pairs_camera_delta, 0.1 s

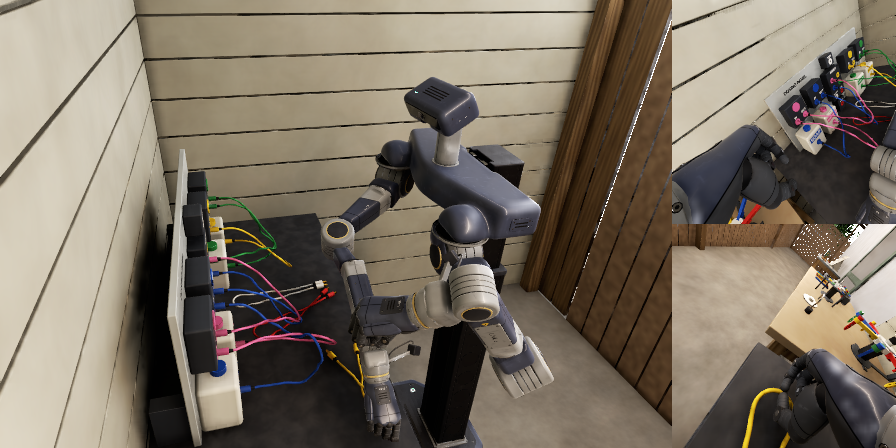R 120 496 1121, -2 86 50, 22 50 -84, 0, tips 18 37 107, 20 53 108, 6 44 65, -10 42 57, -21 41 52. L 59 205 854, -19 71 67, 95 31 -6, 12, tips 15 -28 124, 16 -66 125, 6 -44 75, -10 -40 66, -21 -39 59. Base. Camera 1014, 2 -86 -51

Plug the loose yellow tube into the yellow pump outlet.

R: position x=-5 y=-24 z=+3 rotation rx=+0.0 ry=+1.7 rz=+1.0 thumb thumb_x=+1 thumb_y=+5 thumb_z=-2 index index_x=+1 index_y=-5 index_z=-2 middle middle_x=+0 middle_y=+0 middle_z=+0 ring ring_x=-1 ring_y=+0 ring_z=+0 little little_x=+1 little_y=-1 little_z=+1 | L: position x=+0 y=+0 z=+0 grip=-1 thumb thumb_x=+0 thumb_y=+0 thumb_z=+0 index index_x=+0 index_y=+0 index_z=+0 middle middle_x=+0 middle_y=+0 middle_z=+0 ring ring_x=+0 ring_y=+0 ring_z=-1 little little_x=+1 little_y=+0 little_z=-1 | base forward=+0 left=+0 turn_left=+0.0
